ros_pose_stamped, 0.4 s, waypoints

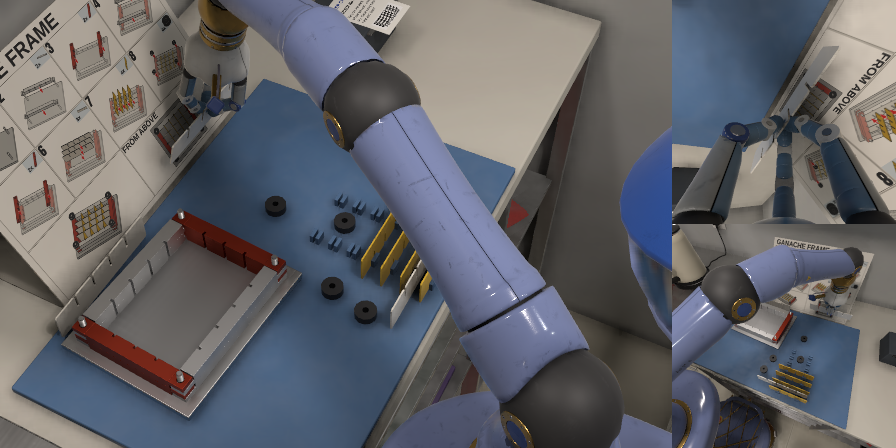R 681 -318 895, 27 0 -96, 96 1 27, 0, tips 0 -9 146, 6 4 146, -5 4 147. Base. Camera 6 505 1912, 31 -55 -78, -88 -48 -2
pose: {position: {x: 0.6805, y: -0.3181, z: 0.8953}, orientation: {x: 0.698, y: 0.703, z: 0.098, w: 0.098}}
gripper: {position: 0.0000}
thumb: {thumb_x: 0.0000, thumb_y: -0.0090, thumb_z: 0.1464}
index: {index_x: 0.0060, index_y: 0.0041, index_z: 0.1460}
middle: {middle_x: -0.0054, middle_y: 0.0040, middle_z: 0.1466}
base: {forward: 0.0000, left: 0.0000, turn_left: 0.000}

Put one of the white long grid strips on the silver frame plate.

pose: {position: {x: 0.6540, y: -0.2436, z: 0.9294}, orientation: {x: 0.704, y: 0.702, z: 0.075, w: 0.072}}
thumb: {thumb_x: 0.0000, thumb_y: 0.0020, thumb_z: 0.1408}
index: {index_x: -0.0061, index_y: -0.0034, index_z: 0.1383}
middle: {middle_x: 0.0077, middle_y: -0.0045, middle_z: 0.1377}
